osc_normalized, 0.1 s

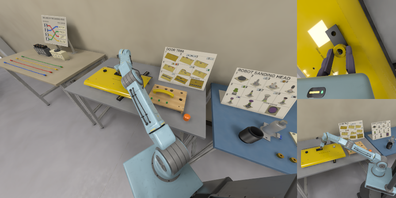R 851 -51 100, 47 16 -87, 31 -95 0, 31. Head -30 47. Camera 9 145 595, 59 -34 -73, -50 -87 0

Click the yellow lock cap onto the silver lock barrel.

[0.001, -0.002, -0.022, 0.000, 0.000, 0.000, 0.40, 0.000, 0.000]
